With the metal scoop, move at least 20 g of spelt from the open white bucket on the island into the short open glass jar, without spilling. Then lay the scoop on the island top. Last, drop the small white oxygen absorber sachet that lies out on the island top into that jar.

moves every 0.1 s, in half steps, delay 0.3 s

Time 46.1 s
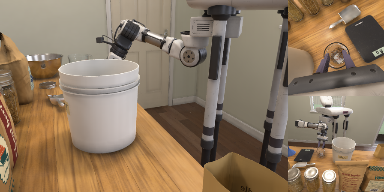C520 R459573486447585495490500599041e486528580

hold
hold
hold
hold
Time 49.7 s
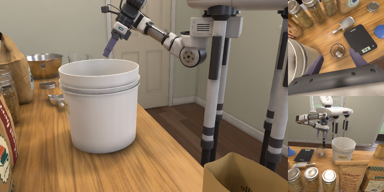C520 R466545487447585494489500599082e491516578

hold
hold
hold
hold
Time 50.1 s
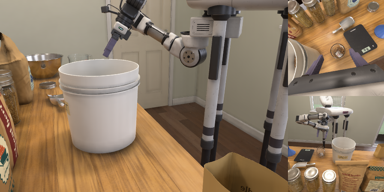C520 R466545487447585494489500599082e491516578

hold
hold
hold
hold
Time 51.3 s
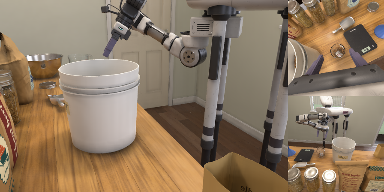C520 R466545487447585494489500599082e491516578

hold
hold
hold
hold
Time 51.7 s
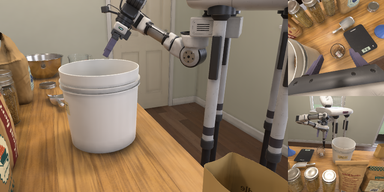C520 R466545487447585494489500599082e491516578

hold
hold
hold
hold
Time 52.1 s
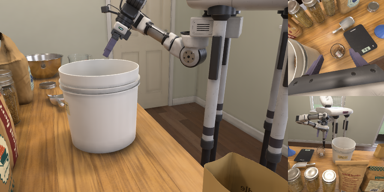C520 R466545487447585494489500599082e491516578

hold
hold
hold
hold
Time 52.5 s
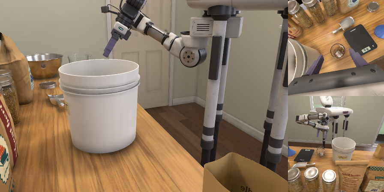C520 R466545487447585494489500599082e491516578

hold
hold
hold
hold
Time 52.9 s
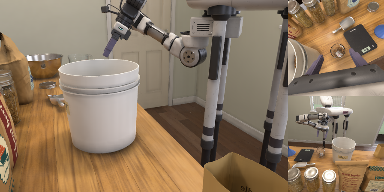C520 R466545487447585494489500599082e491516578

hold
hold
hold
hold
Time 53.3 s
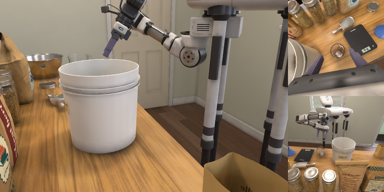C520 R466545487447585494489500599082e491516578

done
